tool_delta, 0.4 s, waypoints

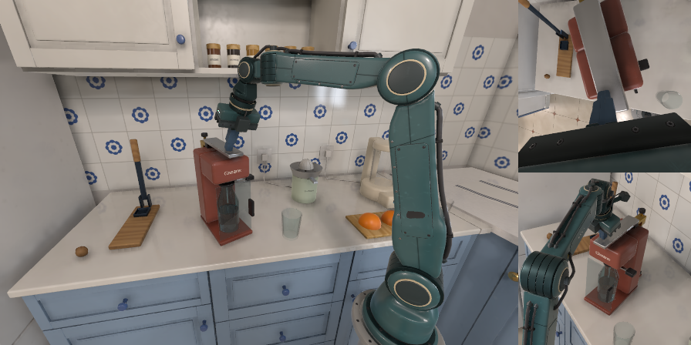R -89 161 607, -33 91 26, 85 17 49, 0. Camera 504, 0 38 93, 100 0 0

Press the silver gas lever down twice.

R490503521500500500500
